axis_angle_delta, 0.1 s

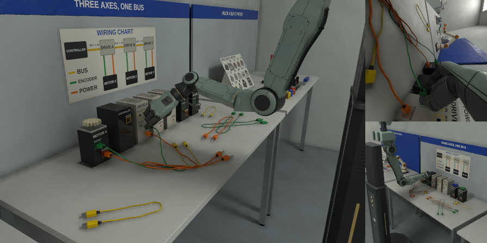R 678 20 100, 67 -4 -74, 7 100 0, 5, tips 20 39 148, 21 73 150, 8 54 76, -14 52 67. Base. Camera 7 1008 521, 43 -84 -32, -89 -46 0

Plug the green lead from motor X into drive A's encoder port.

position: 0.3 -0.1 -0.2; rotation: -0.83 -0.45 -0.34 0.3; gripper: 0.0; thumb: 0.2 1.3 -0.4; index: 0.2 -1.4 -0.5; middle: 0.0 -0.1 0.1; ring: 0.0 0.0 0.0
base: 0.0 0.0 0.0
